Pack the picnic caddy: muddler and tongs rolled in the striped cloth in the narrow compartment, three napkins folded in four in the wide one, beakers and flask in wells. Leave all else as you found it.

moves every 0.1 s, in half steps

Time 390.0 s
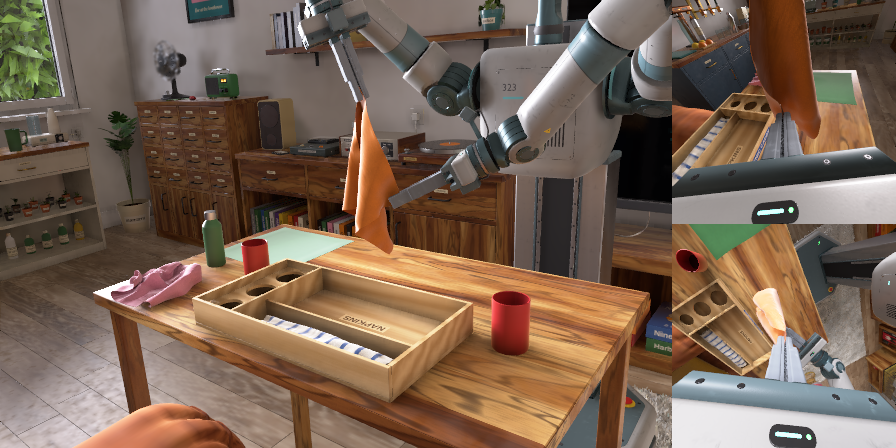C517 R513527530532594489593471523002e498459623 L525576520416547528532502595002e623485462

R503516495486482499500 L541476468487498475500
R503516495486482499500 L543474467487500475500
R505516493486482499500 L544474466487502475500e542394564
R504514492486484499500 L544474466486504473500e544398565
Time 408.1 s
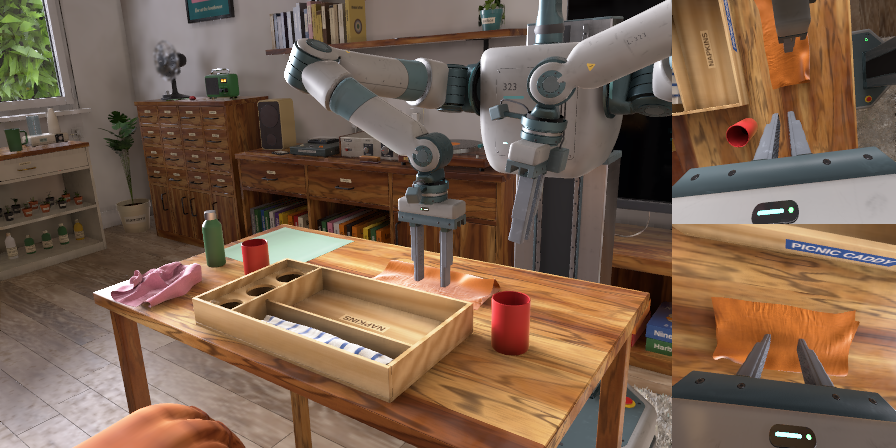C517 R543620519500600501423499564050e488512566 L576587481487599511564500577016e659490449

hold
hold
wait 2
R501504502
hold
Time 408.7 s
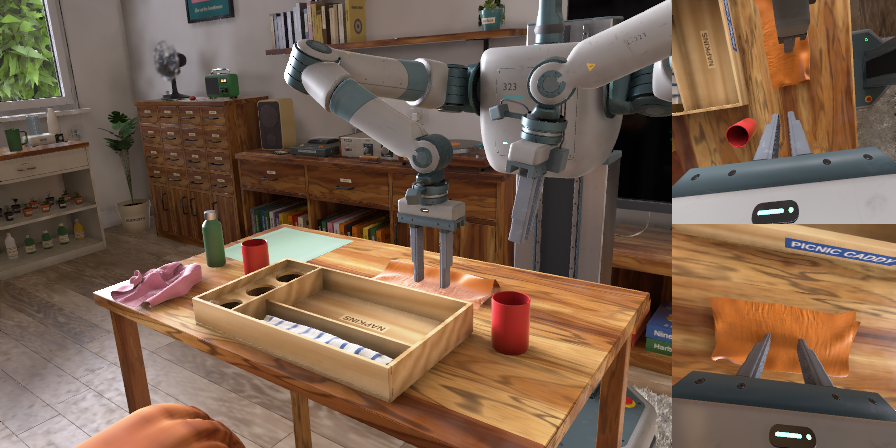C517 R543621519500600501423499564050e488512566 L576587481487599511564500577016e659490449

R501506502
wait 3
R500504503
hold
hold
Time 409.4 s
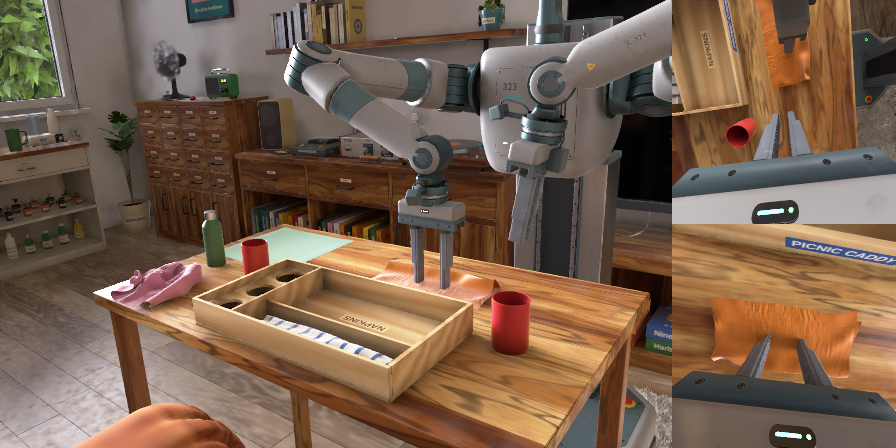C517 R543621519500600500423500564050e488513566 L576587481487599511564500577016e659490449

hold
hold
R498506501500500500497
hold
R500504503500500500497
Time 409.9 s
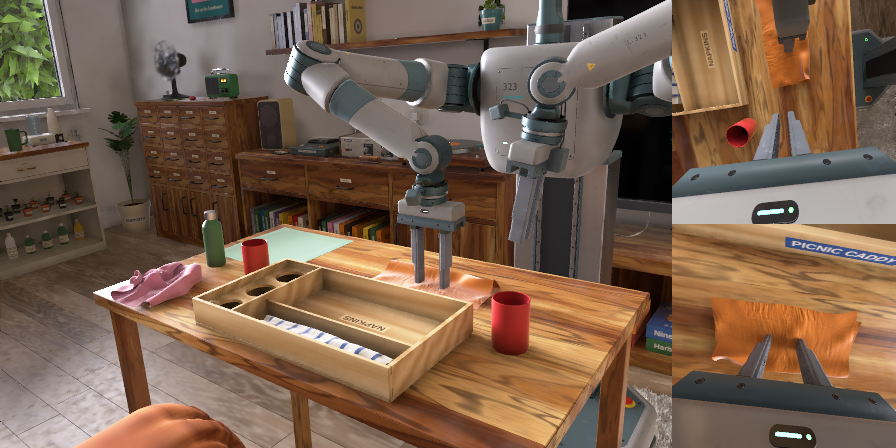C517 R543621519500600500423500564044e488513566 L576587481487599511564500577016e659490449

L498502501
R500504503500500500497
hold
R501504502500500500497
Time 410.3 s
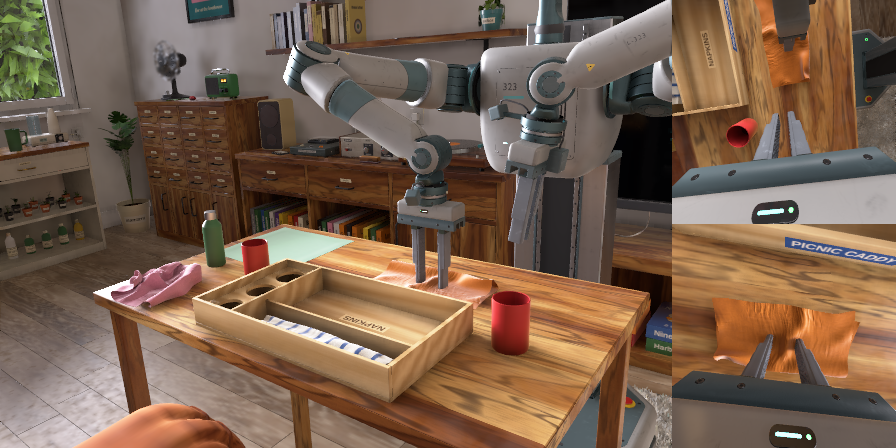C517 R543621519500600500423500564039e488513566 L575587481487599511564500577016e659490449

hold
R501506502500500500497
L501502502
R500504503500500500497
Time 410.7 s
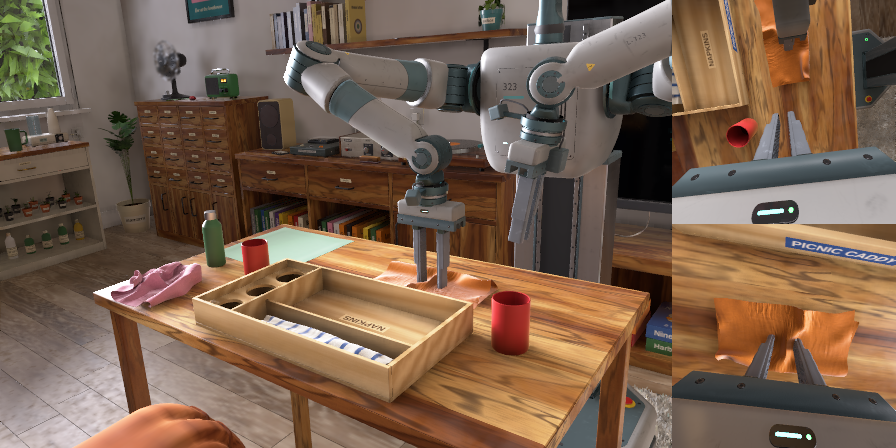C517 R543621519500600500423500564034e488513566 L575587481487599511564500577016e659490449

hold
R500504503500500500497
hold
R501506502500500500497
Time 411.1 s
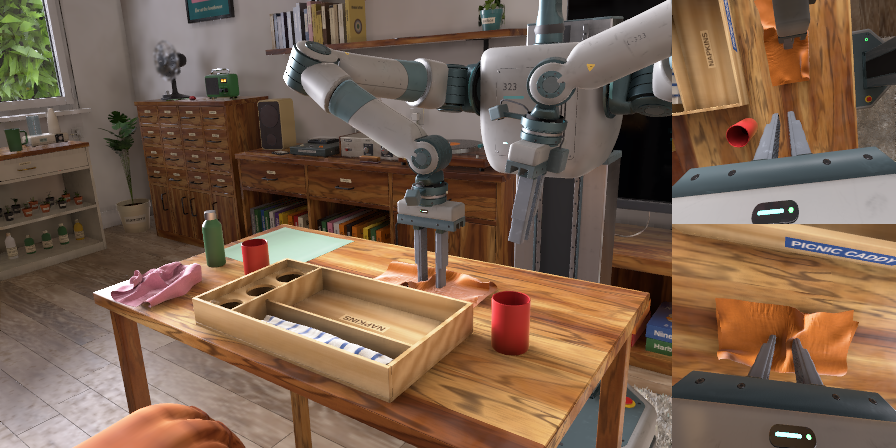C517 R543621519500600500423500564028e488513566 L575587481487599511564500577016e659490449

hold
R501504502500500500497
hold
R500504503500500500497
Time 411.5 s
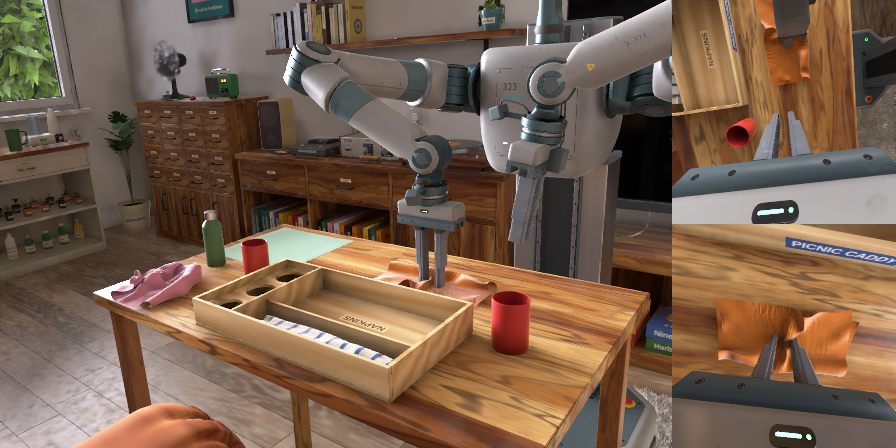C517 R543621519500600500423500564023e488513566 L575587481487599511564500577016e659490449

hold
R500506503500500500497
hold
R501504502500500500497
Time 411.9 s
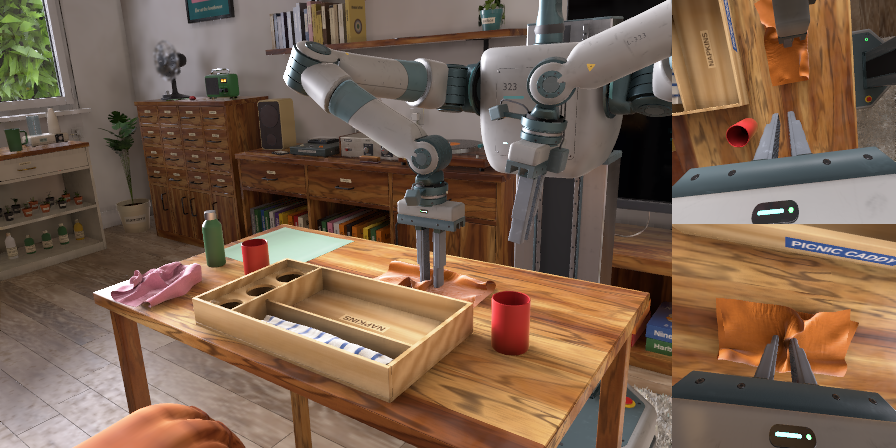C517 R543621519500600500423500564018e488513566 L575587481487599511564500577016e659490449

hold
R501504502500500500497
hold
R500504503500500500497
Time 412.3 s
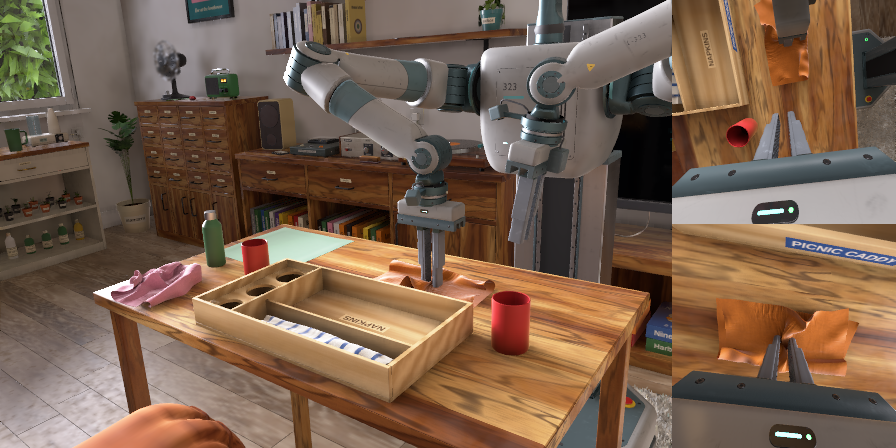C517 R543621519500600500423500564013e488513566 L575587481487599511564500577016e659490449

hold
R500506503500500500497
hold
R501504502500500500497
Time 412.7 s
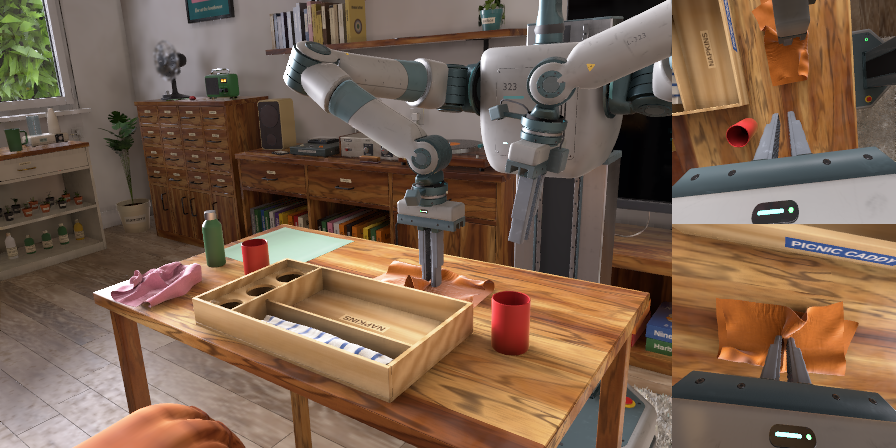C517 R543621519500600500423500564006e488513566 L575587481487599511564500577016e659490449

hold
R501504502500500500497
hold
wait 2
R500504503500500500516
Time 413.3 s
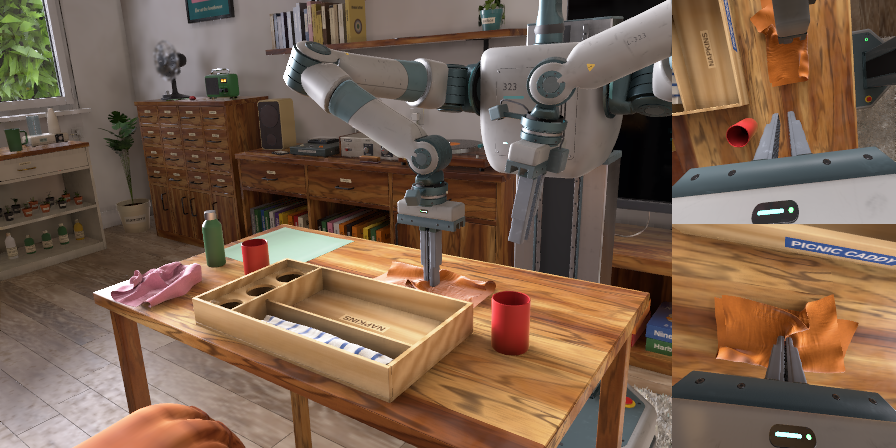C517 R543621519500600500423500564002e488513566 L575587481487599511564500577016e659490449

hold
R497502505
R495498507
R495498507
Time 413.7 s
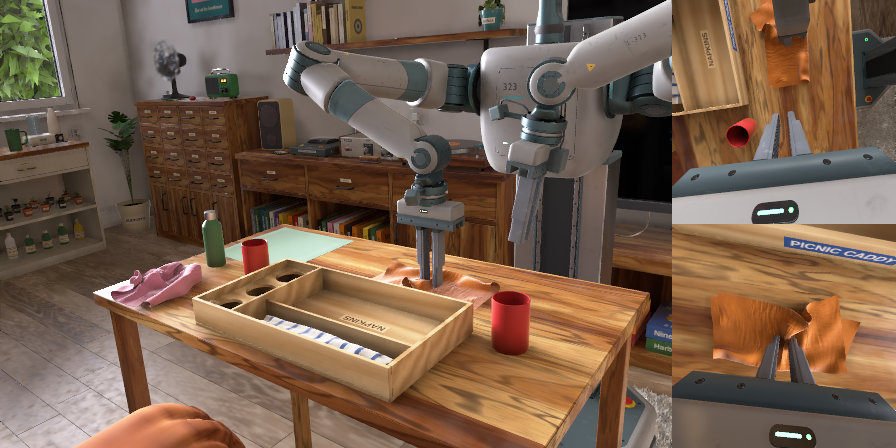C517 R543621519500600501423500564018e487513567 L575587481487599511564500577016e659490449

R497498505
hold
hold
hold
R498498501 L500502503500498500510
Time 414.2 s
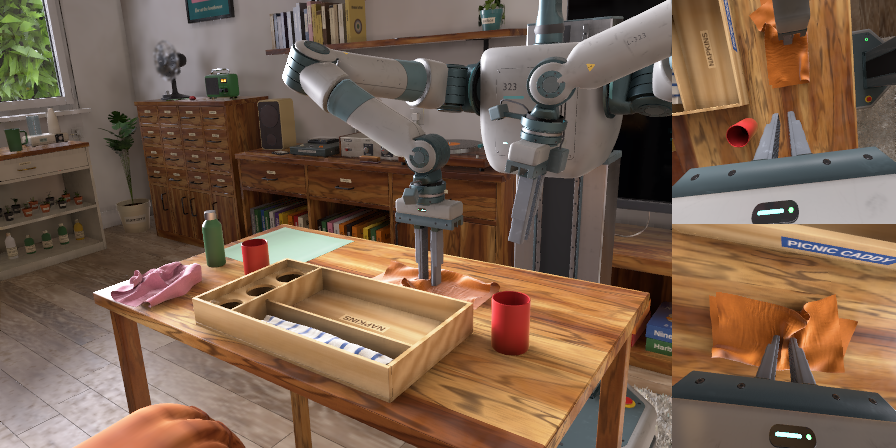C517 R542621520500600501423500564018e487513567 L575587481487599511564500577016e659490449

R498492501 L500502503500494500500
R498478501 L500506503502488499500
R498466504e501460514 L499508506500482497500
R497450505 L498512507501474494500
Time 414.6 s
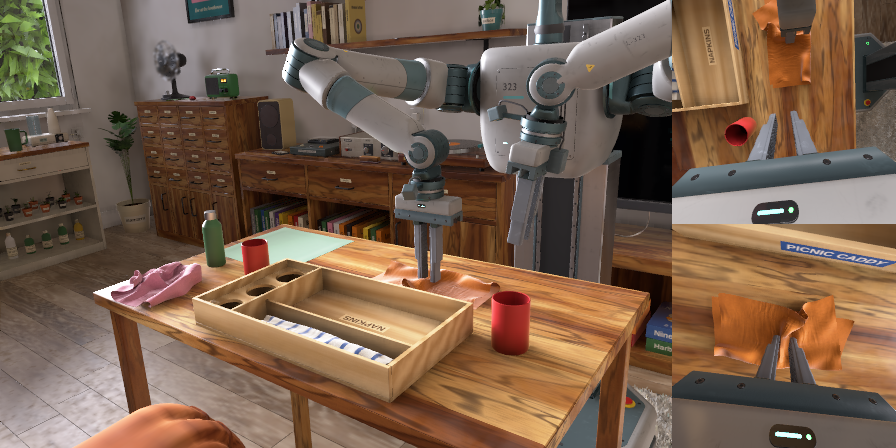C517 R542618520500600501423500564018e487511568 L575587481487599511560499580026e658490449

R495442507 L498512510501468494500
R492442512500498500500 L495514512502462493500e472478513
R487450516500494500500 L493518514502460493500
R481462521499490498500 L490520516501460492500
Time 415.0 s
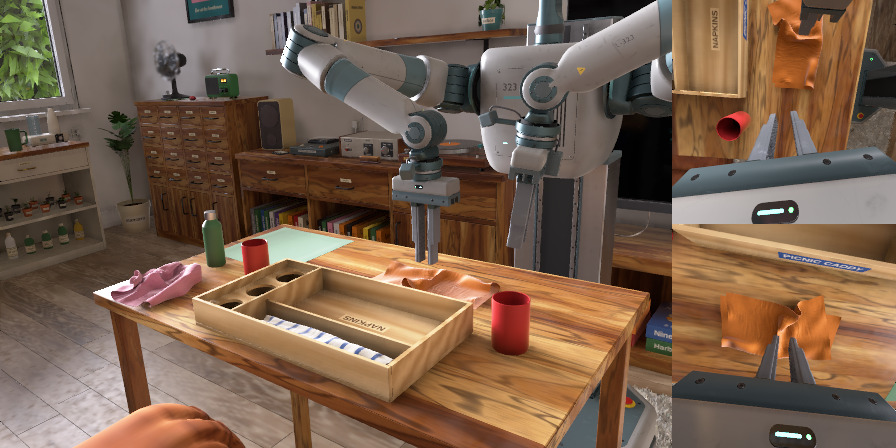C517 R541608521500600500423500563018e486504573 L575589483489599510543496590026e654488451

R476472525499488498500 L488522517499460493500
R473480527499486498500 L487522521499460493500e464498507
R470484530499484498500 L487522521501460494500e472512500
R470484530499484498500 L488524523501460494500e469514500
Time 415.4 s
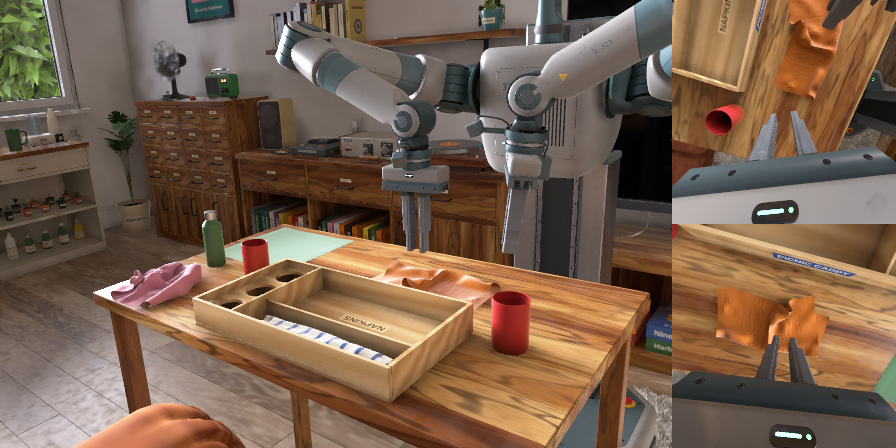C517 R536604525501600499418501557018e483501580 L572593486491599507521495598026e647488452

R470486530499484498500 L487524521501460494500e464506507
R470484530497484500500 L485524523501460494500e461494512
R470486530497484500500 L485524523501460494500e459490516
R470486530497484500500 L485522523501460494500e460488518
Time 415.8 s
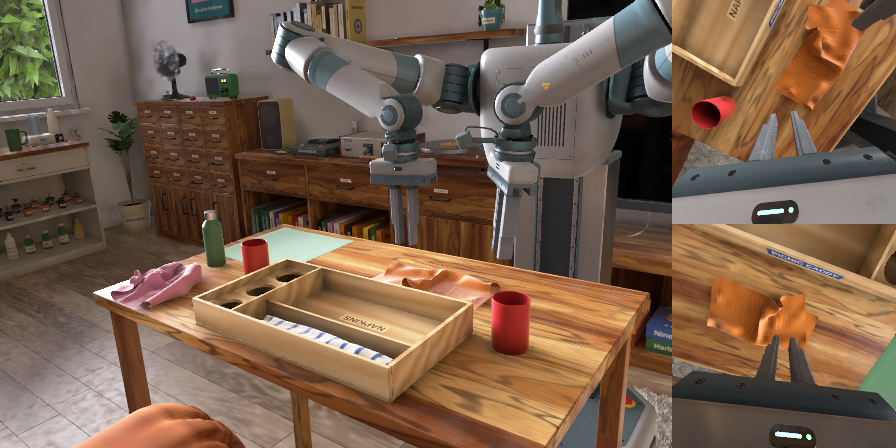C517 R531601530502600498413503549018e479501589 L570596489493600506498494600026e641489453

R471486531499484498500 L487522521501460494500e460488518
R471486531499484498500 L487522521499458496500e462492516
R470484530499484498500 L487524521499458496500e466504510
R470486530499484498500 L487524521499460496500e471518503
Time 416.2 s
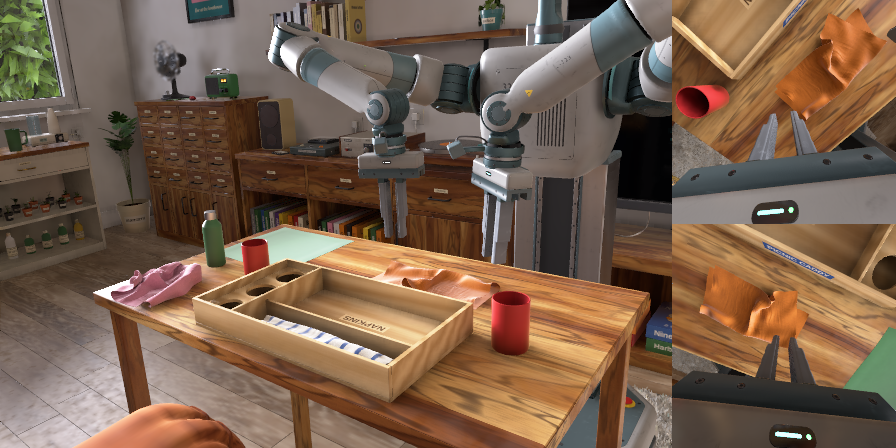C517 R526599535503600497409504541018e476500598 L567600493495600504475495597026e633488456

R470486530499484498500 L487524521499460496500e471518503
R472486529499484498500 L487522521499460496500e468508508
R472486529497484500500 L488524520499460496500
R473484530496484498500 L487522521499460496500
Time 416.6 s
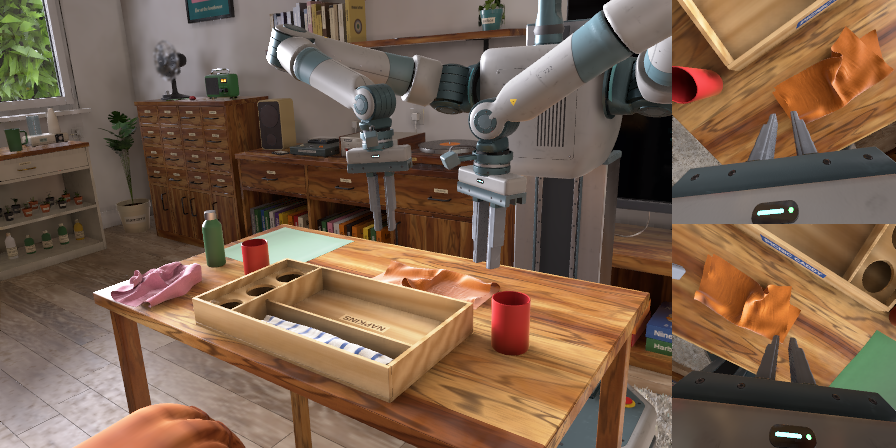C517 R521596539505600497406505532018e474501608 L565603496497600503453496588026e627491457

R473486530496484498500 L487524521497460497500
R472486529499484498500 L487522521497460497500
R472486529499484498500 L488522520497460497500
R474488524499486498500 L490520519499464498500
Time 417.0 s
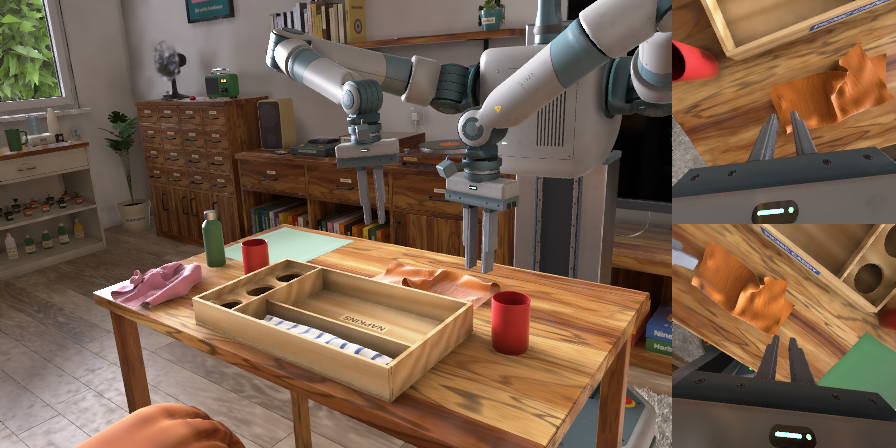C517 R516594544506600495403507523018e473502618 L562607499499600501434499575026e620492460

R481488521497488500500 L493518516499470498500
R487492516e503488529 L496514511499480498500
R493496511498494501500e503488516 L498508507499488498500e490490510
L500504503500494500500e498488507
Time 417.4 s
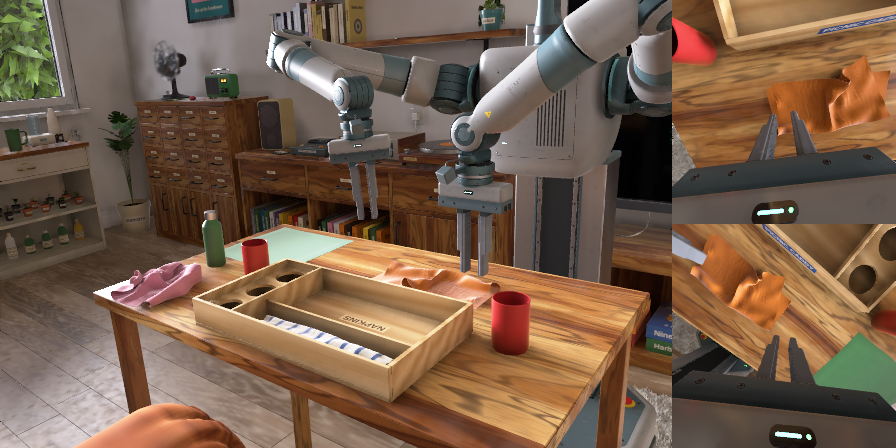C517 R513592547507600494402508518018e472502624 L561609502500600500424500565026e616492462

hold
L503502500
L503502500
R503500500
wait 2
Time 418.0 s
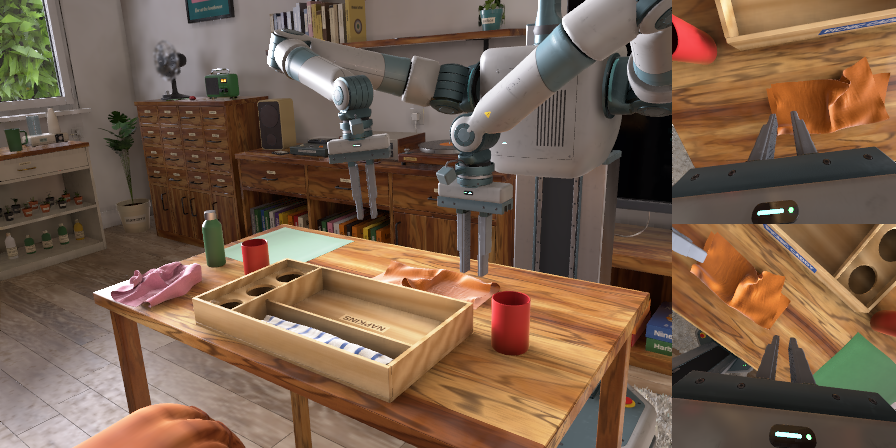C517 R513592547507600494402508517018e472502624 L561609502500600500423500564026e616492463

hold
R503500497 L504502499
hold
hold
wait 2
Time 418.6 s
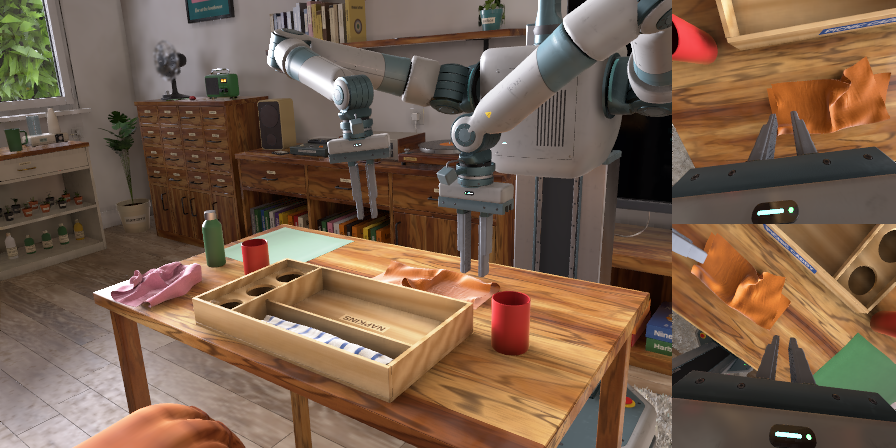C517 R513591547507600494402508517018e472502624 L561609501500600500423500564026e616492463

R503502500 L501504502500500500516
L501508502
L500516500e501510494
L500524500e501524489
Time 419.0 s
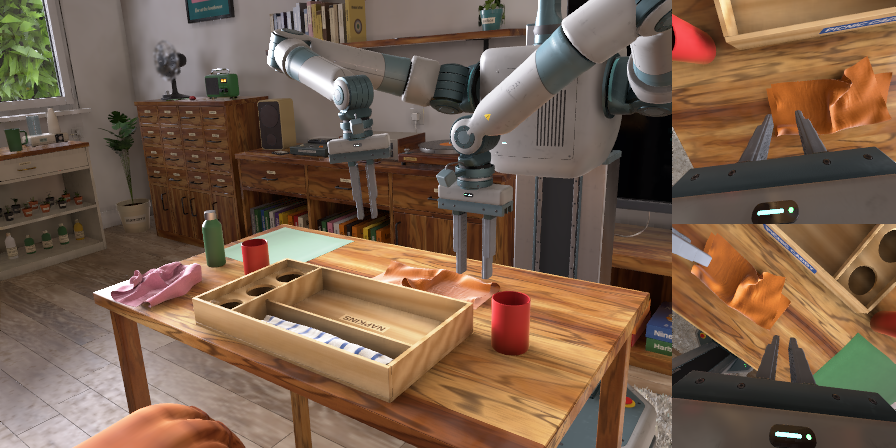C517 R513592547507600494402508517018e472502624 L561611502500600500423500564042e616492463

L499534498e503540482
L497542500e497544484
L499542498
L498538501
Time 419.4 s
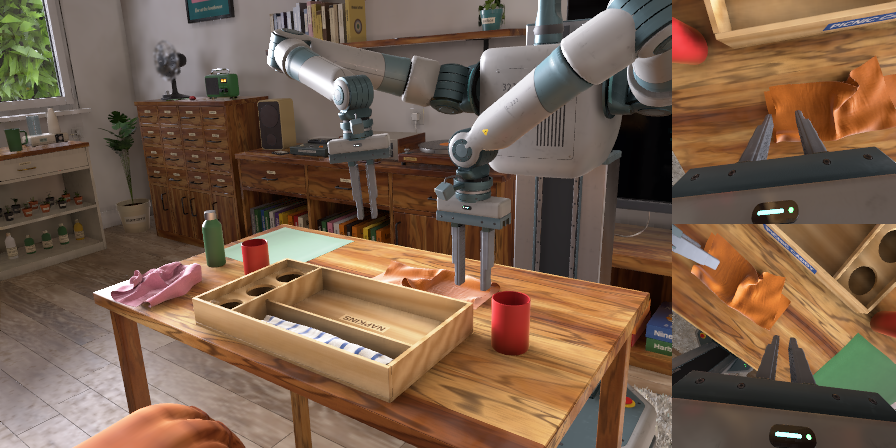C517 R513592547507600494402508517018e472502624 L560617501500600500423500564042e615500460

L498528501
L501518502
hold
hold
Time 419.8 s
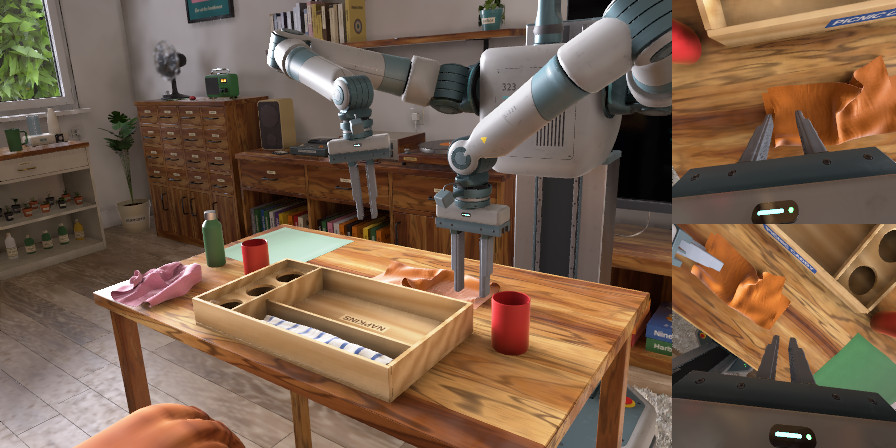C517 R513592547507600494402508517018e472502624 L560620501500600500423500564042e613503460

hold
L503506500
L503508500
L503510500
L503510500
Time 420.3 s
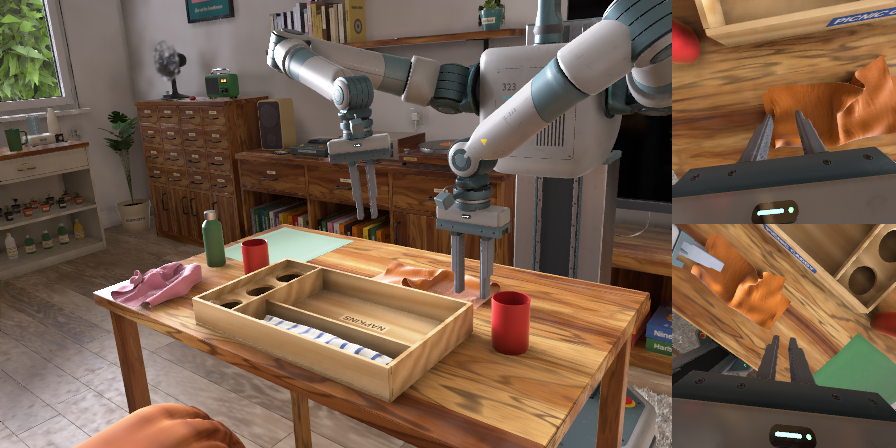C517 R513592547507600494402508517018e472502624 L560620501500600500423500564042e613503460

hold
hold
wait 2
L501504502
hold
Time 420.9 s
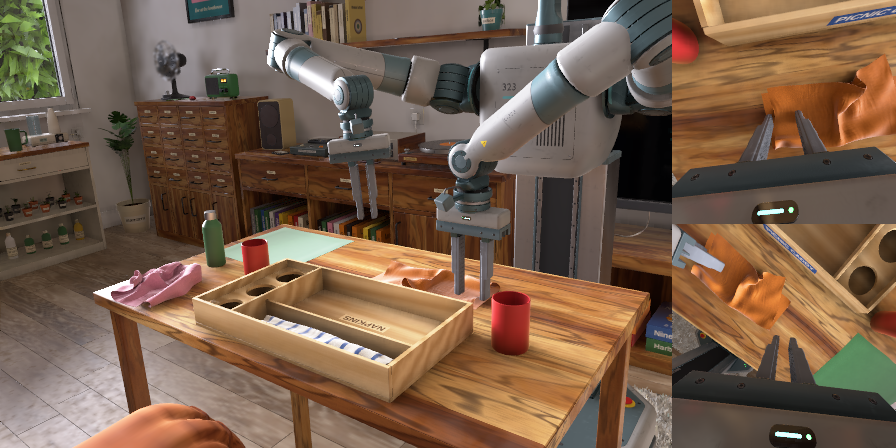C517 R513592547507600494402508517018e472502624 L560621502500600500423500564042e613504460

L500506500
L502506499
hold
hold
L503506500
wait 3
L503508500
hold
hold
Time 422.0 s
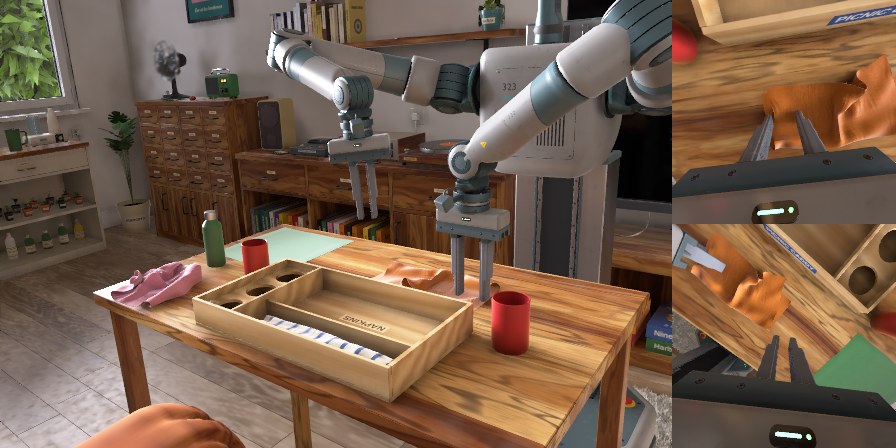C517 R513592547507600494402508517018e472502624 L560622502500600500423500564042e613504460

L503508500500500500497
hold
L503508500500500500497
hold
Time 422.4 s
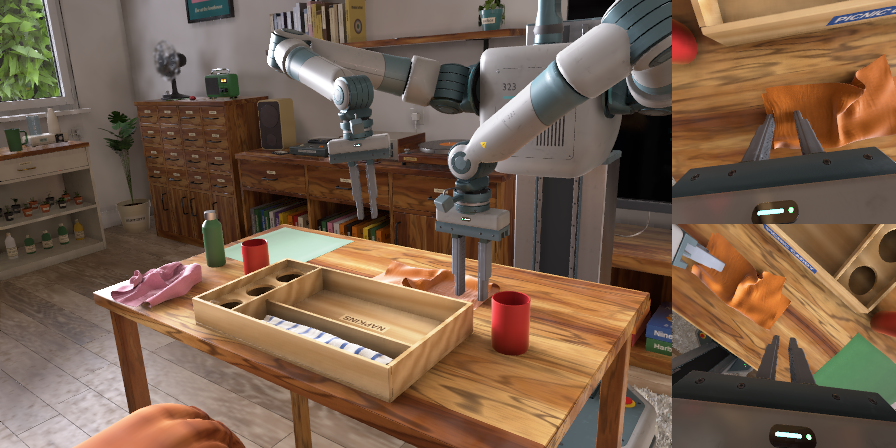C517 R513592547507600494402508517018e472502624 L560622502500600500423500564037e613504460

L504508499500500500497
hold
L504508499500500500497
hold
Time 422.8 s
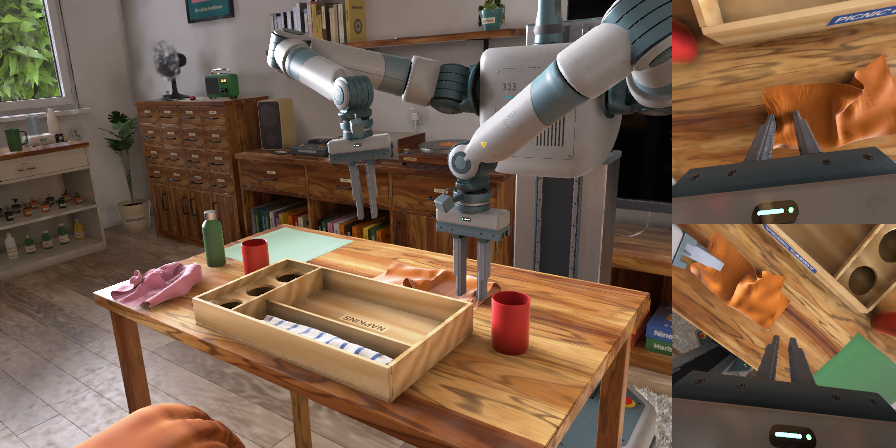C517 R513592547507600494402508517018e472502624 L560622502500600501423500564033e613504460

L503508500500500500497
hold
L503508500500500500497
hold
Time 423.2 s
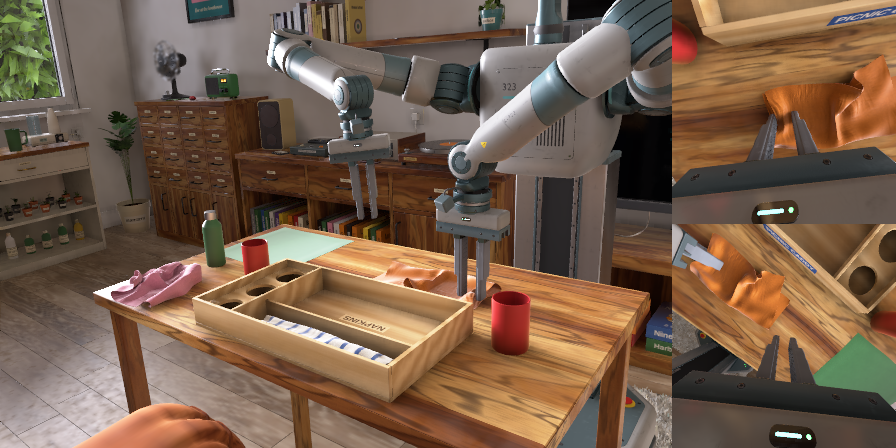C517 R513592547507600494402508517018e472502623 L560622502500600501423500564028e613504460

L503508500500500500497
hold
L503508500500500500497
hold
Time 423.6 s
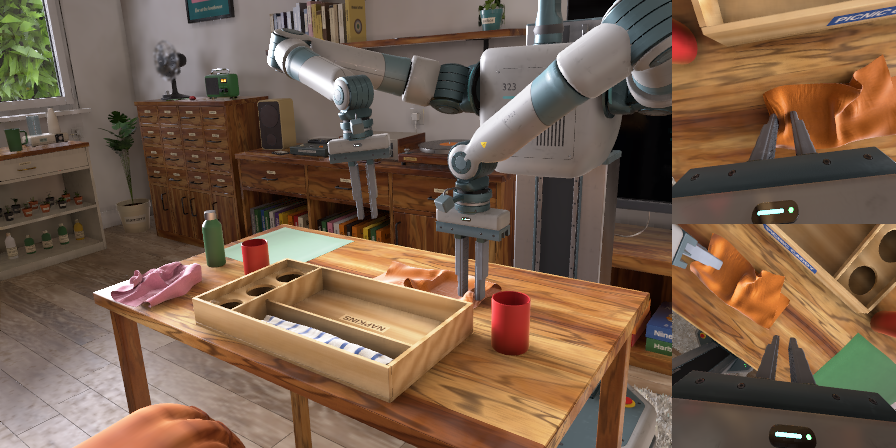C517 R513592547507600494402508517018e472502623 L560622502500600501423500564024e613504460

L503508500500500500497
hold
L503508500500500500497
hold
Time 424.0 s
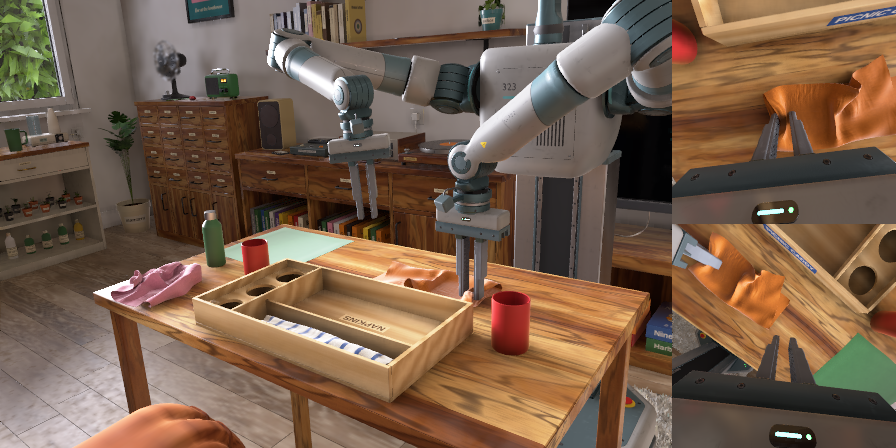C517 R513592547507600494402508517018e472502624 L560622502500600501423499564020e613504460

L504508499500500500497
hold
L504508499500500500497
hold
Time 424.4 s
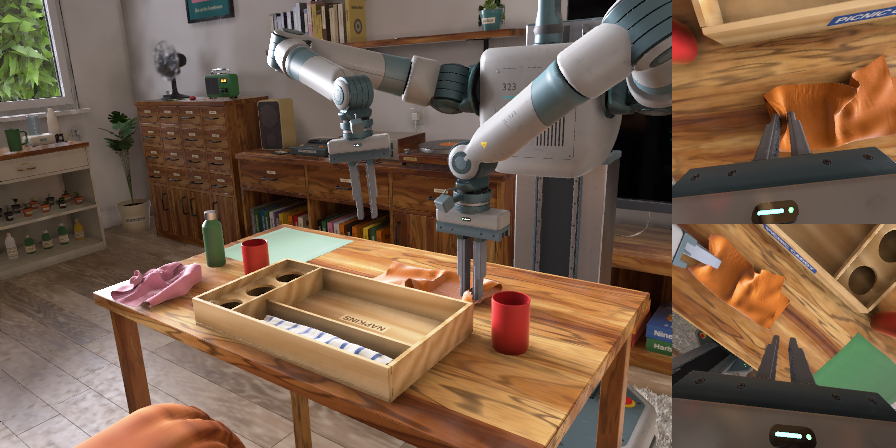C517 R513592547507600494402508517018e472502624 L560622501500600501423499564016e613504460

L503508500500500500497
hold
L503508500500500500497
hold
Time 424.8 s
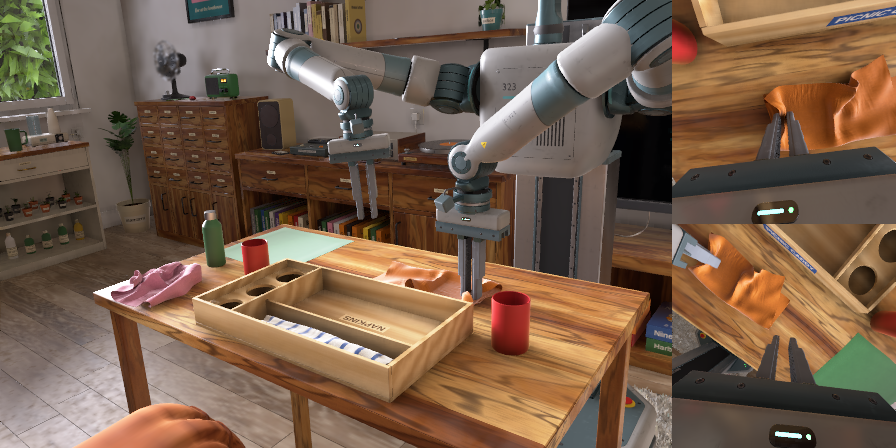C517 R513592547507600494402508517018e472502624 L560622501500600501423499564012e613504460

L503508500499500498497
hold
L504508499500500500497
hold
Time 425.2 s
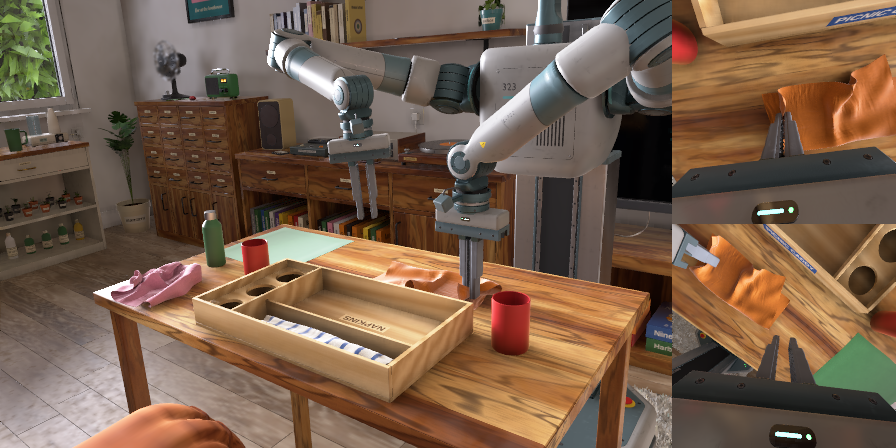C517 R513592547507600494402508517018e472502624 L560622501500600500423500564004e613504460

hold
hold
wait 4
L504506502499500498497
L504502502
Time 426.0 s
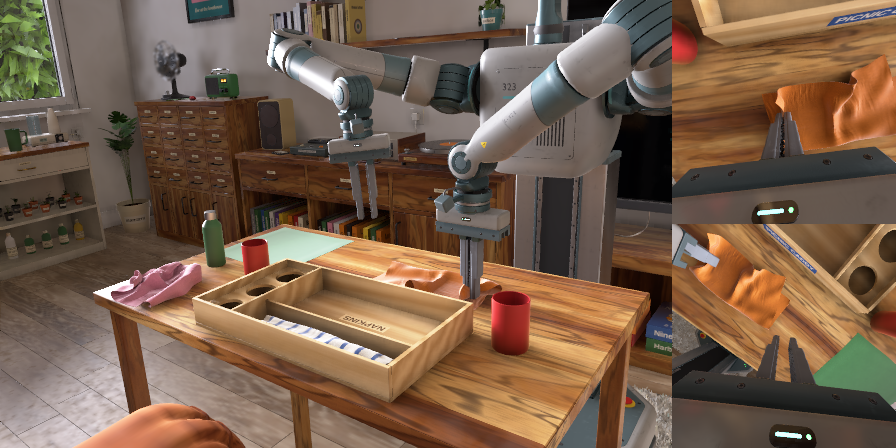C517 R513592547507600494402508517018e472502624 L560622501500600500423500564002e613504460

L504496502
L505486503
L505476506
L505468506
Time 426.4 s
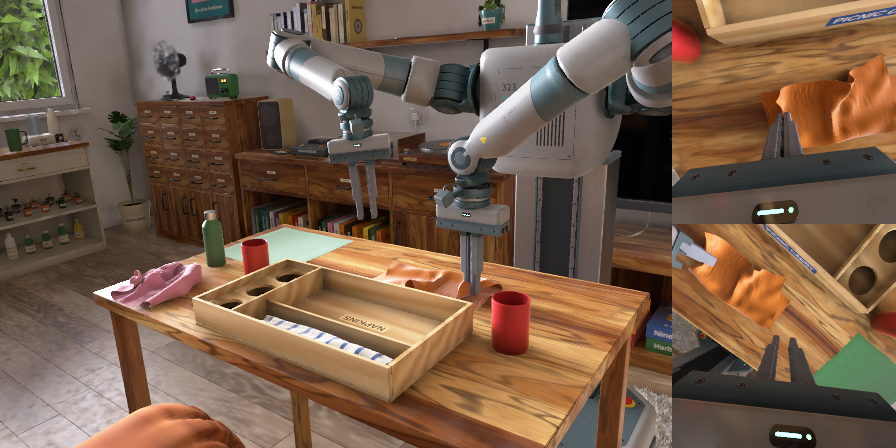C517 R513592547507600494402508517018e472502624 L560619502500600500423500564002e613503460

L505468506
L504472505
L504480505
hold
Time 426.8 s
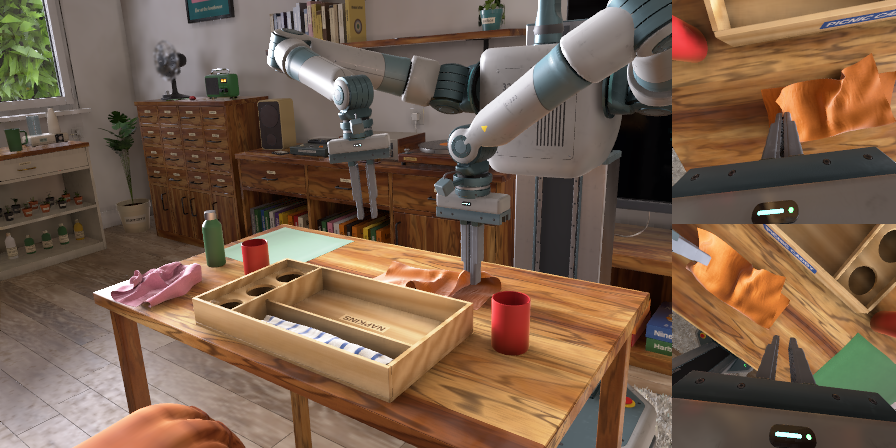C517 R513592547507600494402508517018e472502624 L561614503500600500423500564002e615500460

L504496502
hold
hold
hold
L502504499501500504500e510488500
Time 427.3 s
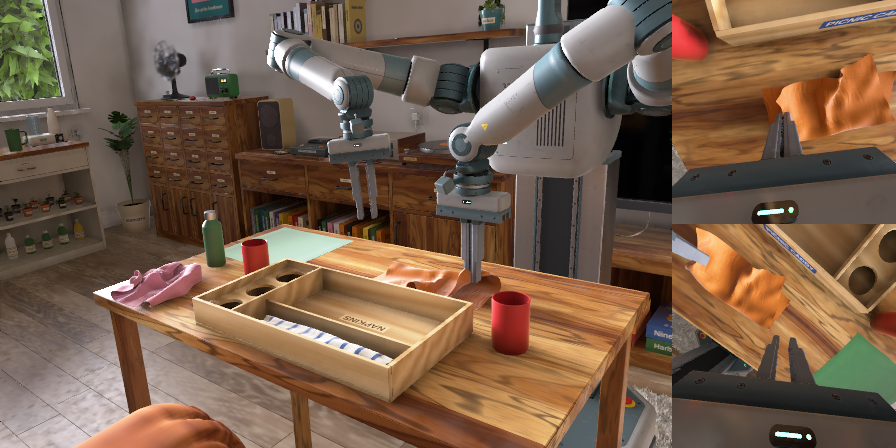C517 R513592547507600494402508517018e472502624 L561614503501600500423500564002e615499460

L503506497502500506500
L506512492509500511500
L510518490514500517500
L511524485518500522500
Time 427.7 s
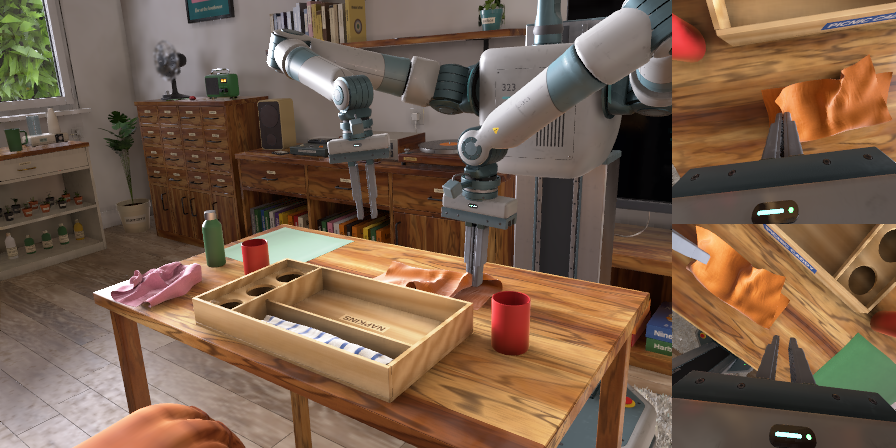C517 R513592547507600494402508517018e473502624 L561616502494600505424492564002e619500458

L511526485518500522500
L508522488514500517500
L505514493510500512500
hold
